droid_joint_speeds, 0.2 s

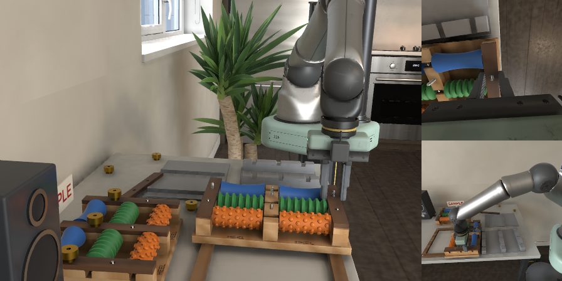R joints -42 51 -16 73 15 59 -6, 571 346 76, -2 0 -100, -49 87 1, 25. Torso joints 478. Base. Camera 1411 676 409, -77 -58 -26, -61 80 2

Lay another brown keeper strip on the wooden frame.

[0.00, 0.00, 0.00, 0.01, 0.00, -0.03, 0.00, 0.67, 0.000, 0.000, 0.000, 0.00]
